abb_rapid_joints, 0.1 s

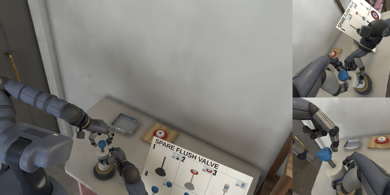R joints 27 22 -42 127 -138 60 -110, 414 84 113, -20 82 -53, 97 24 0, 32, tips 21 14 124, 15 78 125, 6 45 63, -10 43 56, -22 41 51. L joints 129 49 -111 134 86 -56 53, 409 91 210, 0 1 -100, -80 60 0, 41, tips 15 -20 124, 24 -76 125, 6 -75 124, -10 -40 65, -21 -39 59. Torso joints 667. Base. Camera -128 -455 1078, 67 41 -63, 55 -84 4
T_ROB_R: MoveAbsJ [26.5,21.9,-42.3,126.6,-138.1,60.4,-110.5], vmax, fine, tool0;
T_ROB_R: g_MoveTo 31.8;
T_ROB_R: Set_thumb [20.7,14.3,124.5];
T_ROB_R: Set_index [14.8,77.5,125.3];
T_ROB_R: Set_middle [6.2,44.7,63.0];
T_ROB_R: Set_ring [-10.1,43.2,55.9];
T_ROB_R: Set_little [-21.8,41.4,50.7];
T_ROB_L: MoveAbsJ [129.2,48.7,-110.5,133.9,85.7,-55.5,53.2], vmax, fine, tool0;
T_ROB_L: g_MoveTo 40.7;
T_ROB_L: Set_thumb [15.2,-19.9,123.8];
T_ROB_L: Set_index [23.9,-75.8,125.0];
T_ROB_L: Set_middle [6.4,-75.4,124.5];
T_ROB_L: Set_ring [-9.8,-40.4,65.3];
T_ROB_L: Set_little [-21.2,-39.1,58.9];
Set_torso [667.2];
Set_base [0.0,0.0,0.0];

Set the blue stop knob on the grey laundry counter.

T_ROB_R: MoveAbsJ [26.5,21.8,-42.3,126.3,-138.0,60.5,-110.5], vmax, fine, tool0;
T_ROB_R: g_MoveTo 16.3;
T_ROB_R: Set_thumb [19.9,46.3,116.5];
T_ROB_R: Set_index [18.4,47.6,117.3];
T_ROB_R: Set_middle [6.2,44.8,63.0];
T_ROB_R: Set_ring [-10.3,43.5,55.8];
T_ROB_R: Set_little [-21.4,41.4,50.7];
T_ROB_L: MoveAbsJ [123.2,52.7,-107.1,128.4,100.1,-50.4,19.3], vmax, fine, tool0;
T_ROB_L: g_MoveTo 28.4;
T_ROB_L: Set_thumb [16.2,-32.9,121.8];
T_ROB_L: Set_index [22.9,-68.8,123.9];
T_ROB_L: Set_middle [6.4,-69.4,123.5];
T_ROB_L: Set_ring [-9.8,-40.4,63.3];
T_ROB_L: Set_little [-21.3,-39.1,57.9];
